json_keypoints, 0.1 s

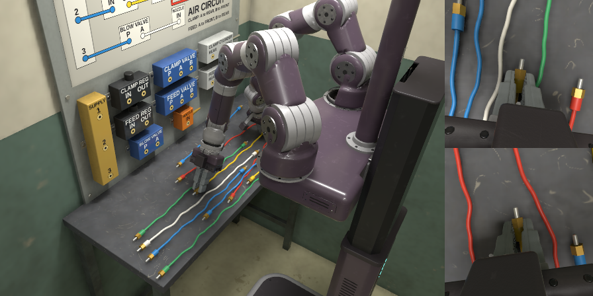R 378 -311 837, -1 -43 -90, -100 1 0, 13. L 374 109 840, -1 43 -90, 100 -1 -1, 13. Base. Camera -219 857 1693, 45 -67 -59, -81 -58 3
{"right": {"points": [378.3, -259.6, 945.3, 394.1, -311.0, 836.7, 361.1, -310.5, 836.8]}, "left": {"points": [374.8, 57.3, 948.5, 390.7, 108.8, 840.0, 357.7, 109.0, 840.3]}, "base": [0.0, 0.0, 0.000]}

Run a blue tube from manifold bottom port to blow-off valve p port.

{"right": {"points": [377.4, -259.1, 942.8, 386.8, -310.3, 834.3, 366.8, -310.1, 834.2]}, "left": {"points": [374.8, 58.2, 945.7, 384.4, 109.4, 837.1, 364.3, 109.6, 837.3]}}
